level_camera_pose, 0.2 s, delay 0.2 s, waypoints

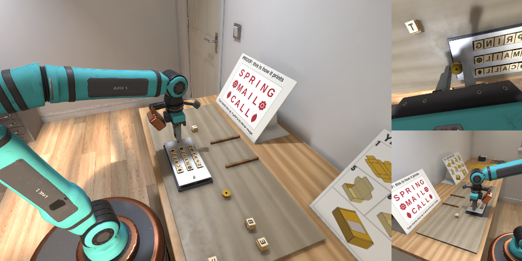R -88 524 702, 0 100 1, 36 1 -93, 26. Camera 1419, -1 58 81, 100 2 0
R478631426500600501536501407026

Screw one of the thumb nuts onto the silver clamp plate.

R478632424500600500537500407015
